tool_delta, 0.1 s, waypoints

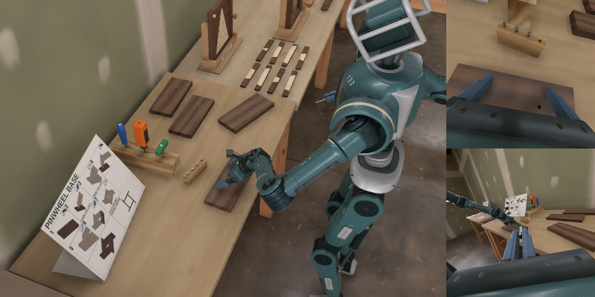R 407 1243 1523, -92 0 -40, -40 0 92, 8. L -15 1402 1247, -60 75 28, 42 0 91, 110. Base. Camera 2240, -1 71 71, 100 2 0

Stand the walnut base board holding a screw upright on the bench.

R500501502500500500492 L440446468498495501501 B500501500
